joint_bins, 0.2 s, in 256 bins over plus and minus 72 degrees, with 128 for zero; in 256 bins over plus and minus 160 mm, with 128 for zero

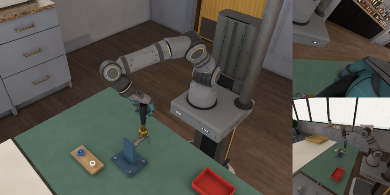R joints -11 32 -33 72 37 112 -146, 445 -9 221, 0 0 -100, -62 79 0, 21, tips 13 22 104, 20 56 105, 6 55 105. Torso joints 502. Base. Camera 943 516 899, -54 -55 -64, -72 70 0

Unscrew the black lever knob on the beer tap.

127 125 127 133 131 123 135 59 128 117 130 129 134 129 129 134 130 128 128 128 128
